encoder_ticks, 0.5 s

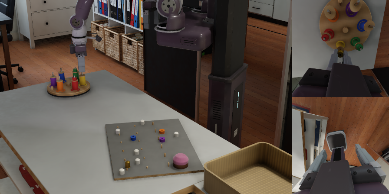R joints -14 5 30 121 0 24 14, 328 -123 217, 0 0 -100, 0 -100 0, 94. L joints 23 38 30 87 0 24 19, 432 345 101, 0 0 -100, 67 -74 0, 19. Torso joints 803. Base. Camera -808 1870 789, 47 -79 -39, -86 -50 -1
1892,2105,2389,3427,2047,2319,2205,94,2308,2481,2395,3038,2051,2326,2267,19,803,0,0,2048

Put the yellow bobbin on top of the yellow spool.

1892,2105,2389,3427,2047,2319,2205,94,2307,2492,2398,3032,2050,2317,2269,0,803,0,0,2048
